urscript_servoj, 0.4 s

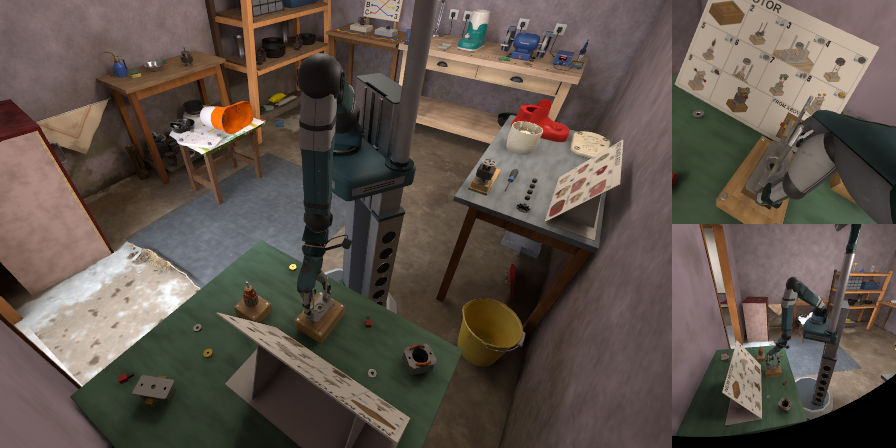R joints -54 48 131 -40 30, 301 387 85, -17 28 -95, 86 52 0, 52, tips 15 1 125, 15 91 126, 6 45 63. Torso joints 788. Base. Camera 508 912 883, -33 -67 -67, -91 42 2
servoj([-0.9493, 0.8347, 2.2941, -0.7022, 0.5179])
rq_move(118)
set_thumb([0.015, 0.001, 0.125])
set_index([0.015, 0.091, 0.126])
set_middle([0.006, 0.045, 0.063])
set_torso([0.788])
set_base([0.000, 0.000, 0.0000])

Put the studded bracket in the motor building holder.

servoj([-0.9525, 0.8599, 2.2819, -0.7152, 0.5138])
rq_move(158)
set_thumb([0.016, 0.014, 0.126])
set_index([0.016, 0.079, 0.127])
set_base([0.000, 0.000, -0.0004])
